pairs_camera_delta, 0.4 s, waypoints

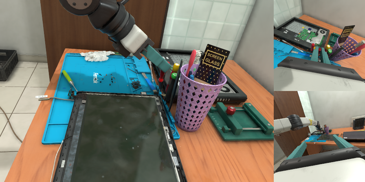R -547 -33 91, 82 -15 55, 55 50 -67, 110. L 67 -68 544, 66 45 60, 33 55 -77, 11. Camera 343, 12 -83 -54

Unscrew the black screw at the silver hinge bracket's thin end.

R: position x=+0 y=+0 z=+0 rotation rx=+0.0 ry=+0.0 rz=-0.1 | L: position x=+0 y=-2 z=-4 rotation rx=+0.8 ry=-5.5 rz=-3.7 grip=-11
